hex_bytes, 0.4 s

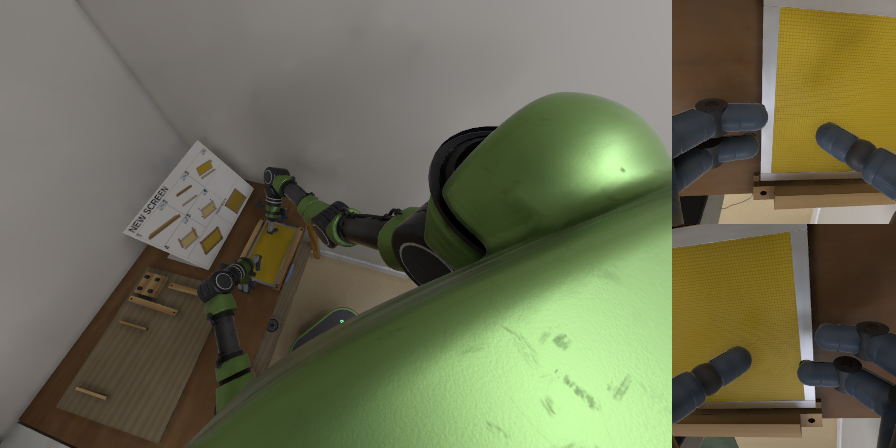R -243 863 450, -3 100 -8, 31 9 95, 33, tips 0 -29 130, 12 27 130, -12 15 126. L -309 860 226, 3 100 9, 31 -9 95, 32, tips 0 29 129, 12 -18 127, -12 -23 129. Base. Head -37 62. Camera 1688, 0 88 47, 100 0 0

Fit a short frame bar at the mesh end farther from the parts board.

7FB7F779A800800800AED80080080080080080080084A81380380979B800800800B048008008008007C78148007F1805800800800800800
